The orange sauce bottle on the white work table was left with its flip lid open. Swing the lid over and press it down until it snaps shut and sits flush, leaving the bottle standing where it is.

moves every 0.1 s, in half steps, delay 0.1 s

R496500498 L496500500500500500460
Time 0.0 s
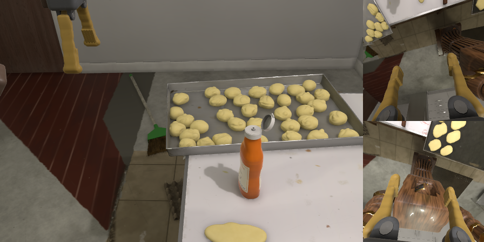C535 R442560300500600500492500400100e408528237 L451567397499600499492499400100e407525335

L506500502500500498460
L524504506502500494460
R496500500 L550512509502500488460
L574520515504500484460
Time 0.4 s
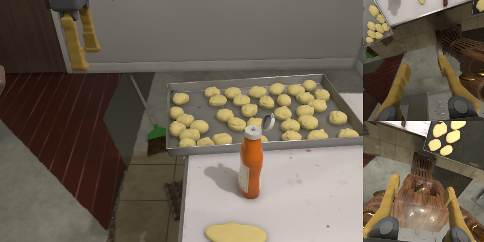C535 R442560300500600500492500400100e408528236 L453568397501600500492500400053e407525335

L594526519504498480460
L608532525506498476470e570530533
L616536525506498472500e574534535
L620540525506500472500e574538535
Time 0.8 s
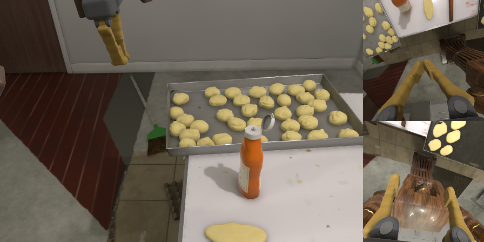C535 R442560300500600500492500400100e408528236 L469572400512599502493503400000e413527339

L620542525506500470500e572540537
L620546525506500472500
L618548525508498470500
L618550525508498470500
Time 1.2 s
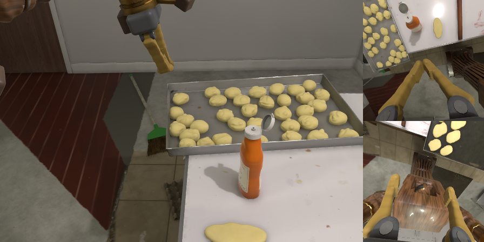C535 R442560300500600500492500400100e408528236 L490580405527596505494507400000e421531344

L616552525506498470500
L614554525506498470500e574564541
L614556525506500470500e576570541
L612558523508500472500
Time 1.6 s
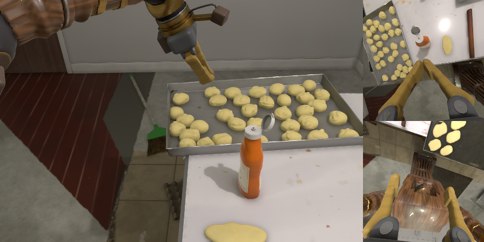C535 R442560300500600500492500400100e408528236 L510589409542590508496511401000e429536350

L610558523508500472500
L608562523506498470500
L600560521506498472500
L588554519506498474500
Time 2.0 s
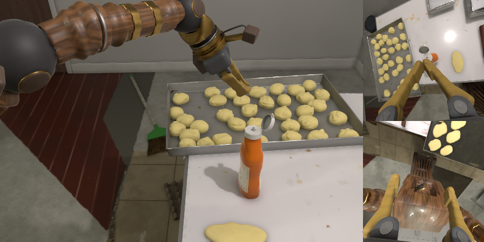C535 R442560300500600500492500400100e408528236 L530599412555582511499515401000e438545355

L568542515504498480500
L548532511504500484500
L526518508502500488500
L510508502
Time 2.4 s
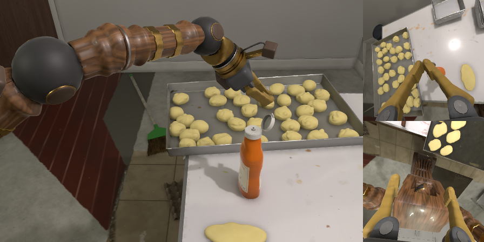C535 R442560300500600500492500400100e408528236 L542606415564576513501517401000e443553361

hold
hold
hold
hold
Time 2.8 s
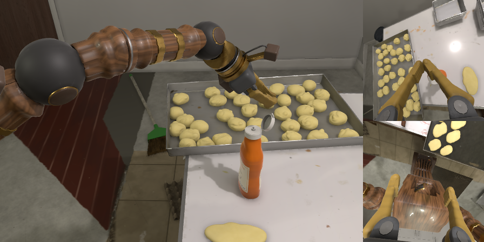C535 R442560300500600500492500400100e408528236 L544607415565574514501517401000e444554362

hold
L492498500
L492496500
hold
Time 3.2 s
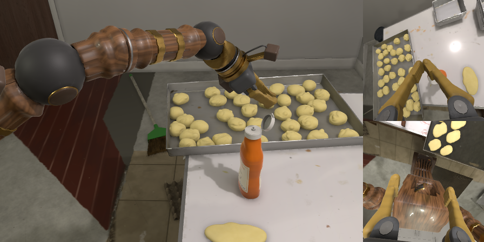C535 R442560300500600500492500400100e408528236 L544607415565574514501517401000e444554362

L492496500
L492498500
hold
hold
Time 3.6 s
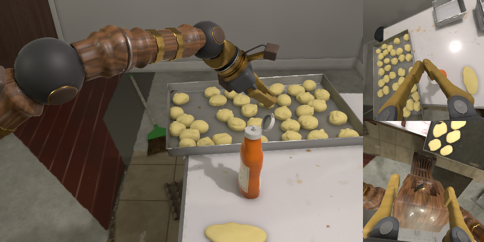C535 R442560300500600500492500400100e408528236 L543607415565574514501517401000e444554362

L494498500
L506502500
L520508498
L538520498
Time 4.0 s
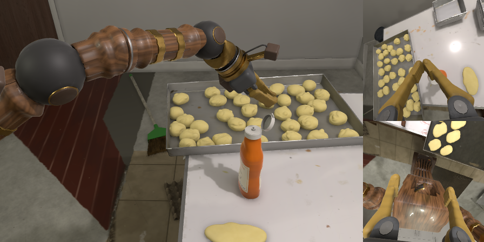C535 R442560300500600500492500400100e408528236 L544607415565574514501517401000e444554362

L546532498500500500500
L542544498
L530550496
L512552496
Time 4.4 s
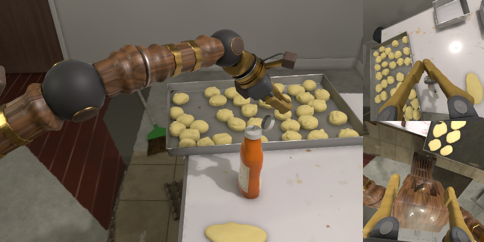C535 R442560300500600500492500400100e408528236 L553613415565575514501517401000e449565366

L496548496
L482532498
L472512498e510528494
L466492498
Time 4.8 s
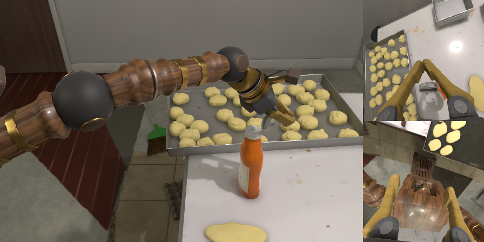C535 R442560300500600500492500400100e408528236 L555621415565575514501517401000e451570368

L462480496
L460474496
L456472500
L452478501
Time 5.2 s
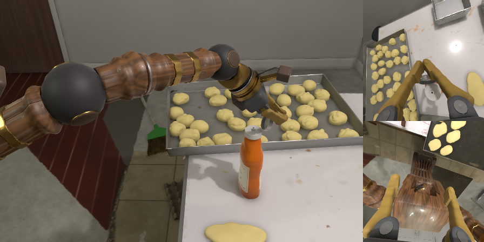C535 R442560300500600500492500400100e408528236 L550618414565574514501517401000e450565364

L450484503
L448494503
L450502503
L452510503
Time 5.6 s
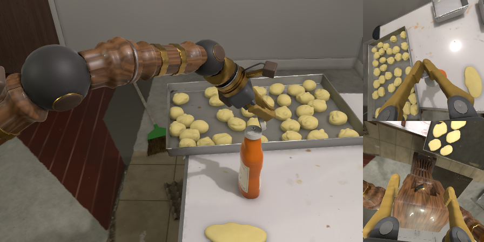C535 R442560300500600500492500400100e408528236 L543616415565574514501517401000e446557362

L454516502
L460522502
L468526502
L480524502
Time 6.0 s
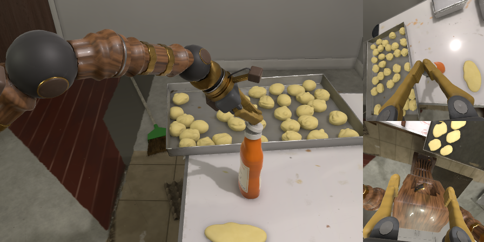C535 R442560300500600500492500400100e408528236 L536619415565574514501517401000e442551362

L488520502
L492512502
hold
R498500502
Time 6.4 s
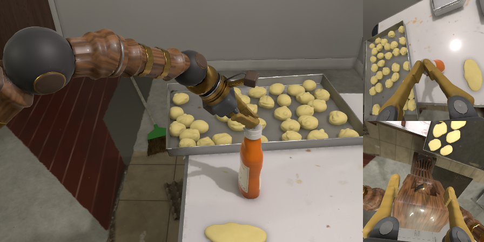C535 R442560300500600500492500400100e408528236 L535621415566574514501517401000e441550363

hold
hold
L494498502
L494482500
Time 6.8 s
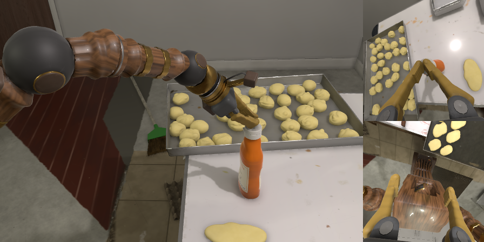C535 R442560300500600500492500400100e408528236 L535621415566574514501517401000e441550363

L492458498e520524480
L486434494502500500540
L468420488502500500540
L454418482500500500540
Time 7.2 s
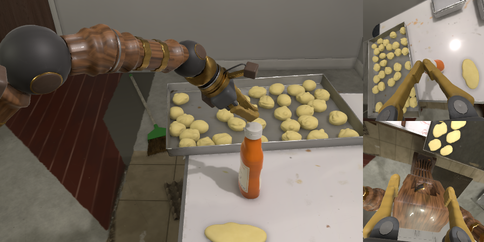C535 R442560300500600500492500400100e408529236 L534614415565575514501517402003e440549361

L440428479500500500540
L436438475500500500540
L442454475500500500540
L454468480500500500535e498496472
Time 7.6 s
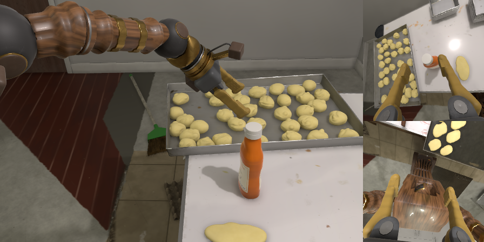C535 R442560300500600500492500400100e408529236 L525602411565574514501517402075e432540355

L470484490
L484492496
hold
hold
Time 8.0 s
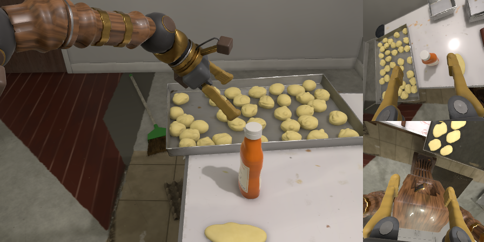C535 R442560300500600500492500400100e408529236 L521600409565574514501517402100e428536351

hold
hold
hold
hold
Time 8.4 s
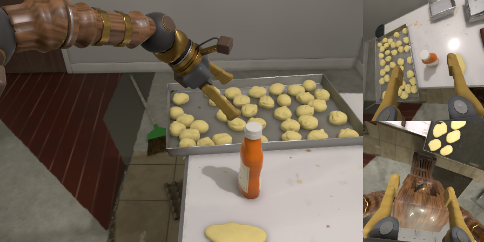C535 R442560300500600500492500400100e408529236 L521600409565574514501517402100e428536351

hold
hold
hold
hold
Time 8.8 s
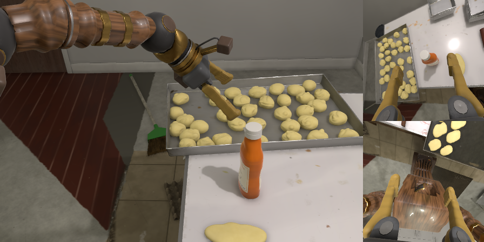C535 R442560300500600500492500400100e408529236 L521600409565575514501517402100e428536351

hold
hold
hold
hold
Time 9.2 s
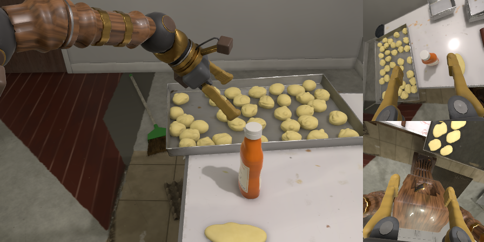C535 R442560300500600500492500400100e408529236 L521600409565575514501517402100e428536351

hold
hold
hold
hold
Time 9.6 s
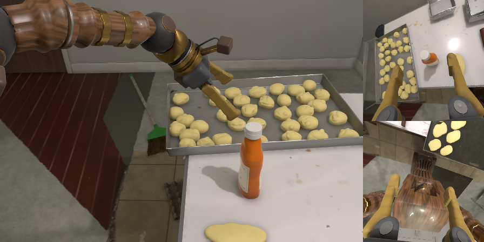C535 R442560300500600500492500400100e408529236 L521600409565575514501517402100e428536351

done
